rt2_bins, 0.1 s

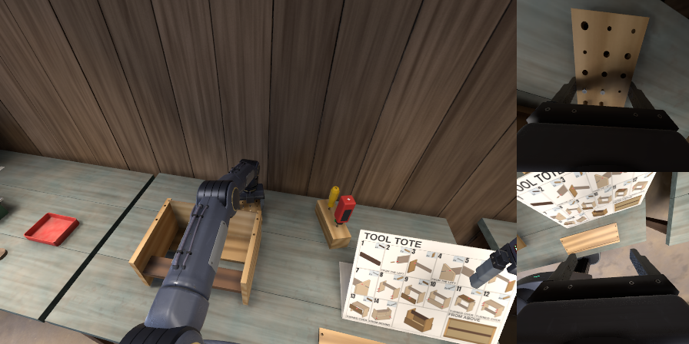R 391 -321 396, -1 0 -100, -1 -100 0, 100. L 667 327 25, 0 0 -100, 47 -88 0, 90. Base. Head 23 42. Camera 51 32 850, 68 29 -67, 38 -92 0

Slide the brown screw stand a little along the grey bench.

0 128 128 128 128 128 128 24 128 133 128 128 127 118 82 128 128 128 128 128
